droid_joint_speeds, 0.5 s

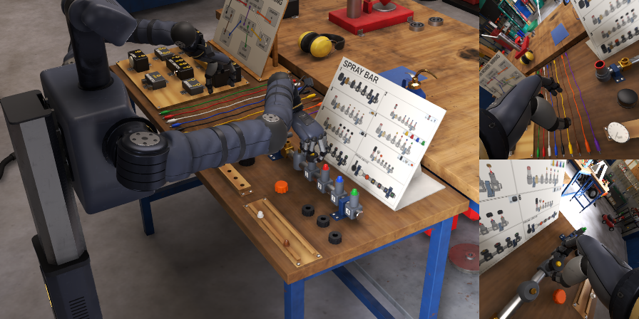R joints 79 -6 -88 53 50 -109 126, 616 -12 957, 0 0 -100, 33 -94 0, 28, tips 14 24 124, 24 66 125, 6 66 125, -10 43 56, -22 42 51. L joints 92 76 -89 124 59 -73 63, 496 328 1061, 0 0 -100, -98 -18 0, 60, tips 15 -9 124, 24 -84 125, 6 -85 126, -10 -40 66, -21 -39 60. Torso joints 742. Base. Camera -231 -1348 1985, 35 76 -55, 89 -45 -5

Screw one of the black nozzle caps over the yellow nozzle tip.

[0.12, 0.65, -0.24, 1.02, -0.14, 0.96, -1.18, 0.66, 0.000, -0.007, 0.000, 0.000, 0.007, 0.000, 0.000, 0.006, 0.001, 0.000, 0.000, 0.000, 0.000, 0.000, 0.000, 0.00, 0.01, 0.00, 0.00, 0.00, 0.01, -0.01, 0.37, 0.000, 0.000, 0.000, 0.000, 0.000, 0.000, 0.000, 0.000, 0.000, 0.000, 0.000, 0.000, 0.000, 0.000, 0.000, -0.001, 0.000, 0.000, 0.000]
